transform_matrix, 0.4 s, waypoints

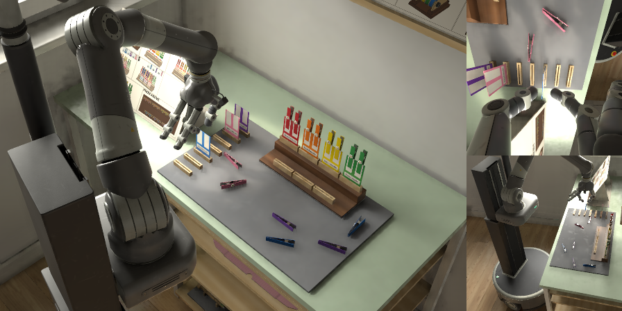R 437 380 143, 0 0 -100, -98 -21 0, 24, tips 0 -25 176, 30 123 159, 0 22 178, -30 124 157. Base. Camera -231 -852 1361, 38 61 -69, 84 -54 0
matrix: 0.211 -0.977 -0.003 0.437 -0.977 -0.211 0.000 0.380 -0.001 0.003 -1.000 0.143; gripper: 0.024; thumb: 0.000 -0.025 0.176; index: 0.030 0.123 0.159; middle: 0.000 0.022 0.178; ring: -0.030 0.124 0.157
base: 0.000 0.000 0.000

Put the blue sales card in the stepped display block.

matrix: 0.214 -0.977 -0.004 0.438 -0.977 -0.214 0.002 0.381 -0.002 0.004 -1.000 0.134; gripper: 0.016; thumb: 0.000 -0.020 0.176; index: 0.030 0.125 0.157; middle: 0.000 0.017 0.178
